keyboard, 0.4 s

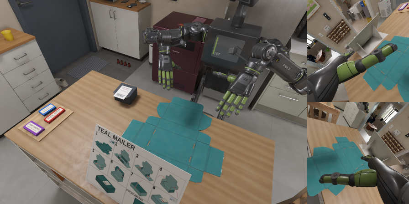R 94 614 788, 1 100 1, 10 1 -99, 96, tips 97 -4 91, 26 132 109, 4 153 102, -18 145 97, -37 120 89. L 332 518 516, 0 100 0, 67 0 74, 96, tips 123 -19 41, 27 -144 97, 4 -153 102, -17 -145 97, -39 -125 83. Base. Camera 1702, 2 71 70, 100 -3 0

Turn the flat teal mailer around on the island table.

R> a46 f50 s66 e12 thumb 9 5 -10 index 0 7 -7 little -1 2 -2 L> d20 f29 w38 e17
